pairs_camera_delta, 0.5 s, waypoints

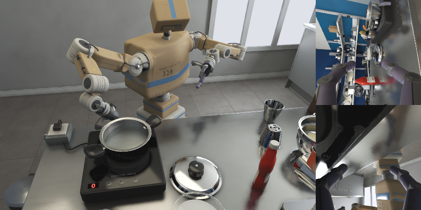R -162 78 1085, 40 39 83, -73 -40 55, 84, tips 0 -50 146, 0 51 146. L 201 -117 1125, -44 64 -63, -7 68 73, 50, tips 0 34 146, 0 -33 147. Camera 715, 0 -83 -56

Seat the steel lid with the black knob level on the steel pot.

R: position x=-7 y=+27 z=-35 rotation rx=+0.6 ry=+0.4 rz=+1.0 grip=+6 thumb thumb_x=+0 thumb_y=-6 thumb_z=-1 index index_x=+0 index_y=+1 index_z=+0 | L: position x=+0 y=+1 z=+0 rotation rx=+0.1 ry=+0.0 rz=+0.0 grip=+1 thumb thumb_x=+0 thumb_y=+0 thumb_z=+0 index index_x=+0 index_y=+0 index_z=+0
